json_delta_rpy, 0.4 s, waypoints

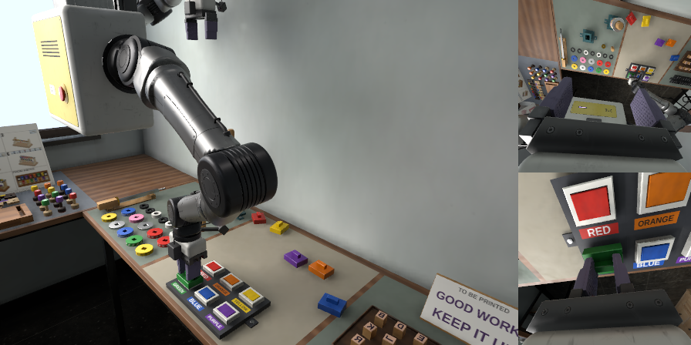R 70 -304 51, 0 0 -100, 1 -100 0, 27. L 340 0 638, 0 0 -100, 0 -100 0, 94. Base. Camera -303 -949 583, 65 68 -34, 73 -69 2

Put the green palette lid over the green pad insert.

{"right": {"position": {"x": 0.0, "y": 0.0, "z": -7.0}, "rotation": {"roll": 0.0, "pitch": -0.1, "yaw": -0.5}, "grip": 0.40}, "left": {"position": {"x": 0.6, "y": 0.0, "z": 0.3}}}
